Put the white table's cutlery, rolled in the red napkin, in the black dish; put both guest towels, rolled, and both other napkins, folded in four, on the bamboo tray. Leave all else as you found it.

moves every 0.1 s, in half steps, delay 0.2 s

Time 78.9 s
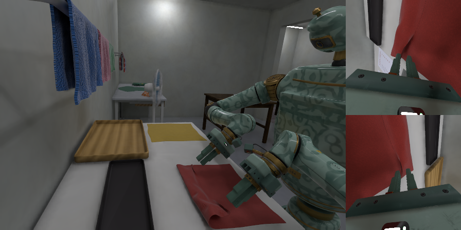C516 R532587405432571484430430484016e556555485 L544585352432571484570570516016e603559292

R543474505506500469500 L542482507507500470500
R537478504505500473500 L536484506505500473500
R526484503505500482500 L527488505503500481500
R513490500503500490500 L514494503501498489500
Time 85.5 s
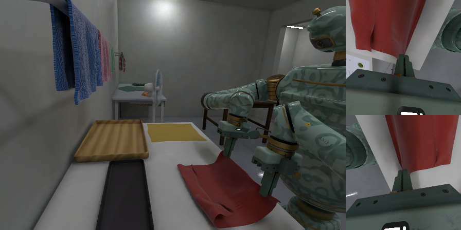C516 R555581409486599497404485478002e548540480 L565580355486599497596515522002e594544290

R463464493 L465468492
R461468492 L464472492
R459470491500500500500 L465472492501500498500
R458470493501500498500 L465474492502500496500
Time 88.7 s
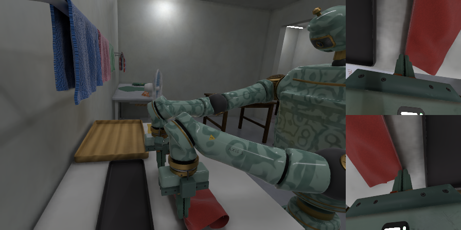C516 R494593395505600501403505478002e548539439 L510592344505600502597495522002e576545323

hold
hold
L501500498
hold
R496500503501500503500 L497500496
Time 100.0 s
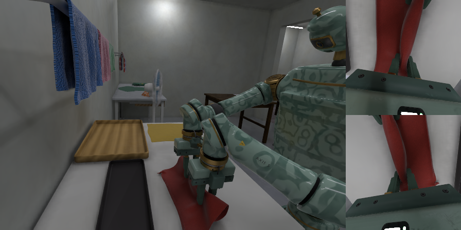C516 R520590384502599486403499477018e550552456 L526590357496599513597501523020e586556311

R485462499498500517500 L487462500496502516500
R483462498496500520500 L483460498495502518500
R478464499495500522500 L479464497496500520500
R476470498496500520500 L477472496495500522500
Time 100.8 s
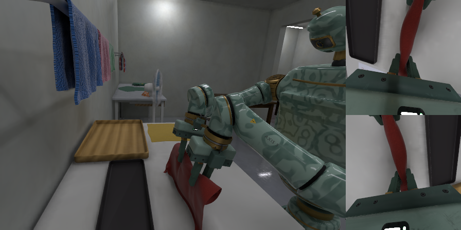C516 R511578383477595480406473478017e549550458 L517577356470595507594527522020e585554310

R465496497496500523500 L465496492495500522500e505518512
R463496496497500521500 L466498495495500522500
R463496496497500521500 L466498495493502521500
R466496495496500520500 L467498493494502519500
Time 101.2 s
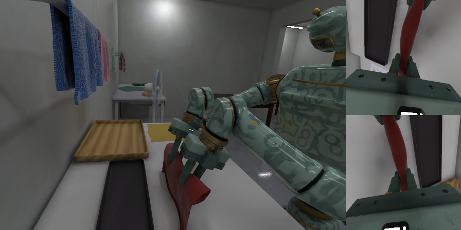C516 R503577382463590477412458480017e550552458 L509576355456590504588542521020e586558312

R474496497495500518500 L473498495495500518500
R483498498497500514500 L482498495497500514500
R491498500 L493498496
L499500497
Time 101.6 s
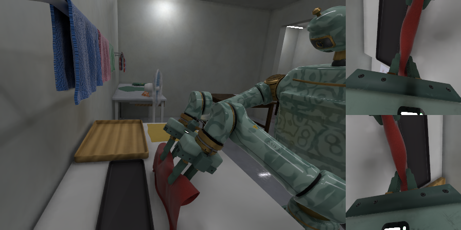C516 R497576381451583474418446481017e551554459 L503576354444583501582554519020e587559313

hold
hold
hold
hold
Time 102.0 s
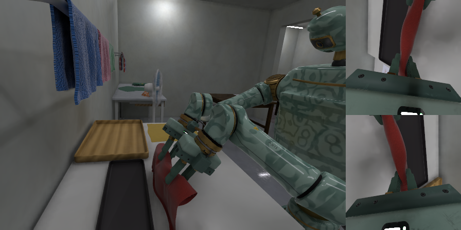C516 R496576381449582474419444481017e551554459 L502575353443582501581556519019e587559313

hold
hold
hold
hold
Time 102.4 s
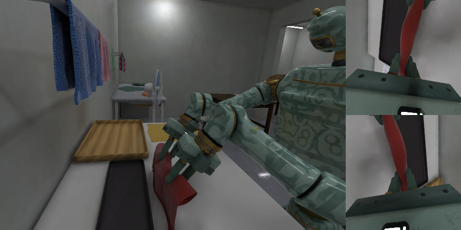C516 R496576381449582474419444481017e551554459 L502575353443582501581556519019e587559313

hold
hold
hold
hold
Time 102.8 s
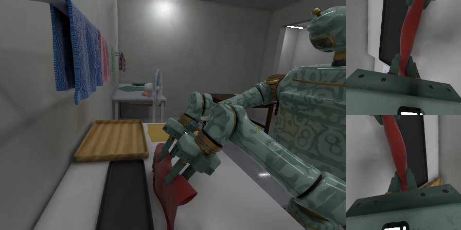C516 R496576381449582474419444481017e551554459 L502575353443582501581556519019e587559313

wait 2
R493502501500500504500 L495504497499500502500
R485508499499500506500 L486510497497500505500
R476514498498500508500 L478518495497502510500
R470518497498500512500 L472520494496502511500
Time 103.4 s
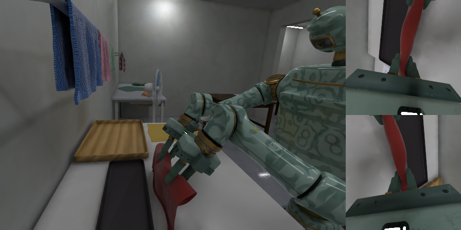C516 R495577380448581474420443481017e551554459 L501576353442581501580557519019e587559313

R468518496498500512500 L468520492496500511500
R466516495498500512500 L465518492496500511500
R464512494499500511500 L466516491497500510500
R463510493498500508500 L465510490498500508500
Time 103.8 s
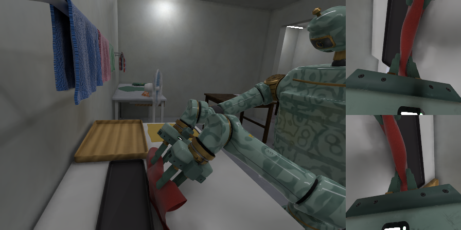C516 R488581379442576472425436483017e552555458 L494580352435576499575564518019e587560314

R463506493498502508500 L464508492498502508500
R462506495499502506500 L462508491497502505500
R461506492499500506500 L463508489497500505500
R461506492499500506500 L465508490497500505500
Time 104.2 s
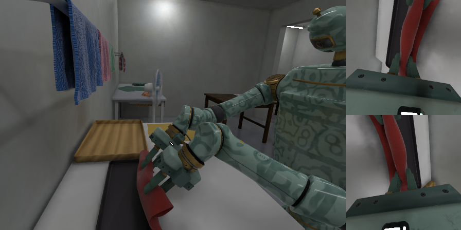C516 R480583377437572471429432484017e551554454 L486582350431572499571569517019e585559316

R463508493 L465512490498500504500
R464512494500500504500 L465512490498500504500
R466512495 L467514489
R468512496 L469514490499500502500
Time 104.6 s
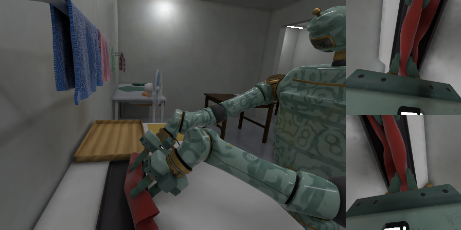C516 R471585375435570471431429484017e551552449 L477584348428570498569571516019e582556320

R472512496499500502500 L473514492
R477512496 L479516493
R482512495500500500497 L481512497499500502497
R484512496 L486512497
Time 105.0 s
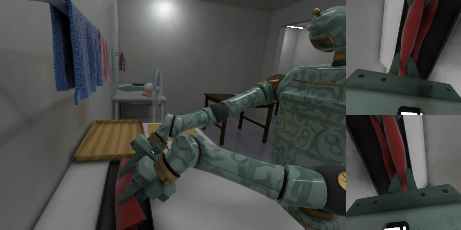C516 R464588374434569470432428484015e551549443 L471588347428569498568572516018e579552325

R488510498 L490510497
R492506498499500502497 L492506498
hold
R500498500500500500497
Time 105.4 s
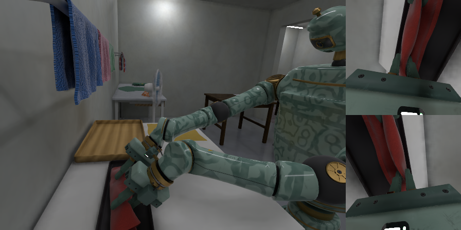C516 R461591373434569470432429484009e551547438 L467590346427568497567572516017e577551328

hold
R501496498499502502500 L503502499
hold
hold
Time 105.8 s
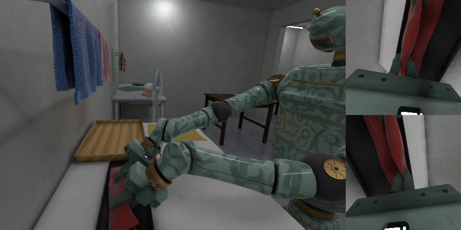C516 R461591373434569471432429484007e551547438 L467590346427568497567572516017e577550328

R506498501498500504500 L510502503499502502500
R511498504497500505500 L515504506498502504500
R515500506496502507500 L519504508497500505500
R515500506496502507500 L519506508500500504500
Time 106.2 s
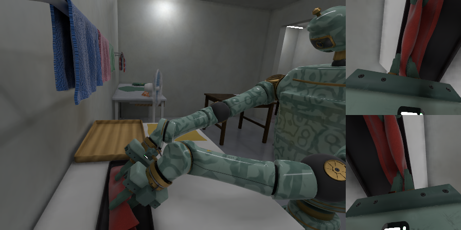C516 R462592374433568471433427483007e551549441 L468590346426567497566574515017e579552326

L513506505499502502500
hold
hold
R500498500497500501523 L502506501501500498516
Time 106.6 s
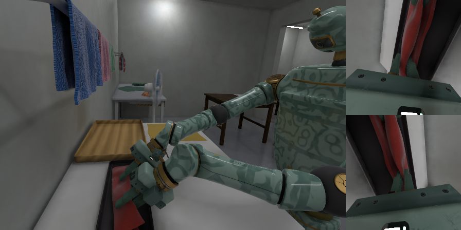C516 R464592375431566470436425484007e552552444 L470590347424564497563576515017e581555324

hold
R500498500
hold
hold
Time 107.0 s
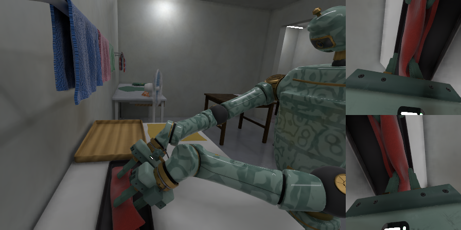C516 R464591375430565469436424485030e552552445 L470590347423564497563576515032e581555324

L503508499
hold
hold
hold
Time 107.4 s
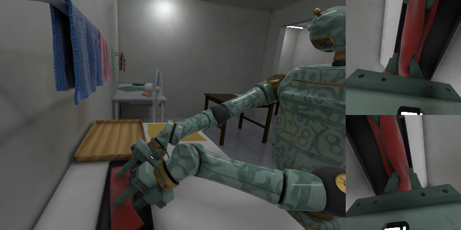C516 R464591375430565469436424485030e552552445 L470590347423564497563576515032e581555324

hold
hold
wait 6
R504500502 L504504500
R508494502501500498500 L509500500499500497500
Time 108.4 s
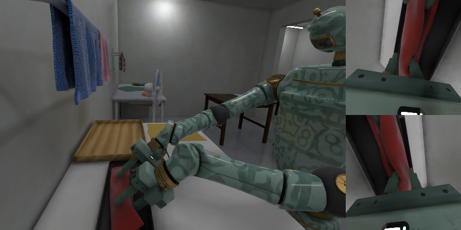C516 R464591375430565469436424485030e552552445 L470590347423564497563576515032e581555324

R511488504 L512492500500500496500
R513480505501500498500 L515484501
R515478506502502496500 L517478502501500498500
R516478504 L517478502501500498500
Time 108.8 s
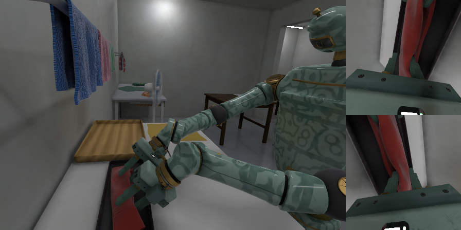C516 R466589375431566470435425485030e551553447 L472589347425566497565575515033e581556322

R518478505499500497500 L518478501
R519476511 L521476503499500497500
R525470516501502498500 L529470502499498497500
R531466519503502499500 L535466499
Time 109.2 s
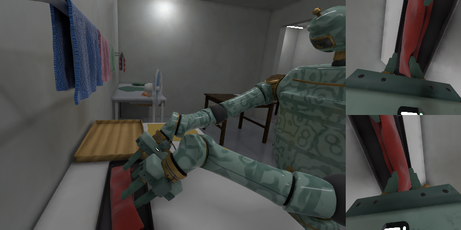C516 R470584377432567470434426485030e551553451 L477584348426567497566574515033e583557319

R535462524503502499500 L540462497498498499500
R538460527502502501500 L544460499
R539462528503504504500 L546462500496496503500
R541468529502504505500 L549468497495496504500
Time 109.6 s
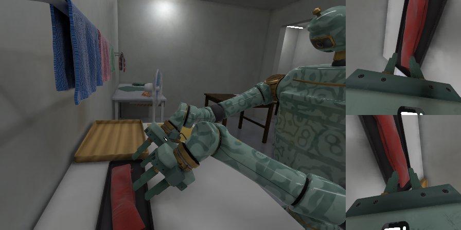C516 R477576382432567472434427485030e551554459 L485576347426567495566573515033e586559314

R545472531501504510500e507508542 L552472496496496507500
R546476532500504512500 L554476497495496509500
R548478533500504512500 L556476498494496511500
R546478532500504512500 L554476497494496511500
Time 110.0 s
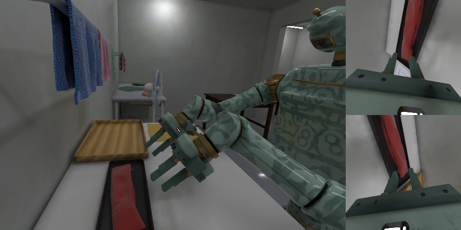C516 R487570389427563475438423486030e553556467 L496570347423563491562577515033e591562310

R536482526501502510500 L543482496495498509500e519510481
R526486519501502507500 L530488498496498507500
R515494510 L516494500
hold
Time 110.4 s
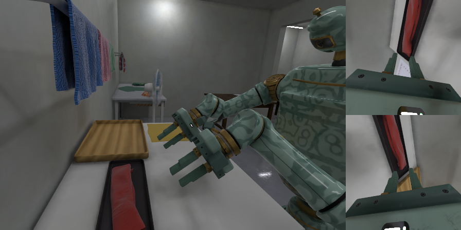C516 R494566395422557476444418487030e555559474 L506566346419557487556582513033e596565306

hold
L500498500
hold
hold
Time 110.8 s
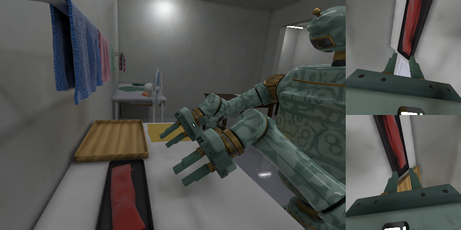C516 R495566395421557477444418487030e555559474 L506566346419557487556582513033e596566306

B501501500
B506503500
B511506500
B516508500
